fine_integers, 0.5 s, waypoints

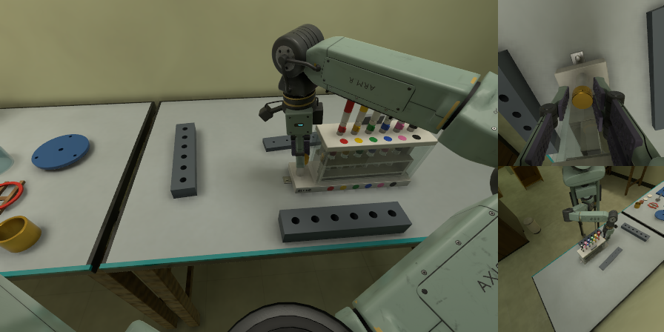R 654 101 94, 5 -17 -98, 96 28 0, 32. Base. Head 26 46. Camera 229 35 482, 62 30 -72, 44 -90 0
65420,10109,9376,18003,23955,-1566,3181,0,0,0,4534,8033

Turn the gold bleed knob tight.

64886,9824,9285,9287,28269,-880,3167,4,3,4,4536,8033
